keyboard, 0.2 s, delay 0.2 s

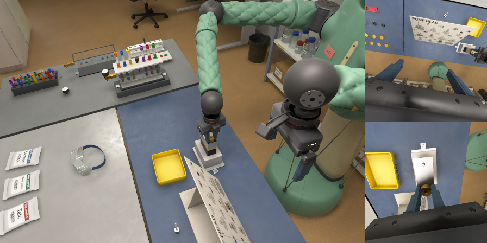R 66 884 726, 0 100 0, 89 0 45, 25. L 202 511 361, 0 100 0, -26 0 97, 110. Camera 1863, -5 73 68, 100 6 0

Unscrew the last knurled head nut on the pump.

R> q23 x4
